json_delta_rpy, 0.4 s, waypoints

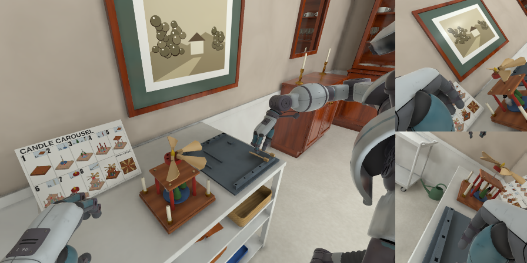R 497 -185 122, 0 8 -100, 30 95 7, 14, tips 21 34 153, 23 82 155, 9 54 92. L 559 600 296, 37 -35 -86, -61 60 -52, 62, tips 22 -17 153, 30 -99 154, 6 -99 154. Camera 224 640 664, 56 -68 -47, -77 -63 -2

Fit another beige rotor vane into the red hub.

{"right": {"position": {"x": -15.6, "y": -41.6, "z": -37.2}, "rotation": {"roll": -0.1, "pitch": -0.8, "yaw": 2.1}, "thumb": {"thumb_x": 0.0, "thumb_y": -0.5, "thumb_z": 0.5}, "index": {"index_x": 0.0, "index_y": -0.1, "index_z": 0.0}, "middle": {"middle_x": 0.0, "middle_y": 0.0, "middle_z": -0.1}}, "left": {"position": {"x": 0.0, "y": -0.1, "z": 0.0}, "rotation": {"roll": 0.1, "pitch": 0.1, "yaw": 0.0}, "thumb": {"thumb_x": 0.2, "thumb_y": 0.1, "thumb_z": 0.0}, "index": {"index_x": 0.0, "index_y": -0.3, "index_z": 0.4}, "middle": {"middle_x": 0.0, "middle_y": -0.1, "middle_z": 0.0}}}
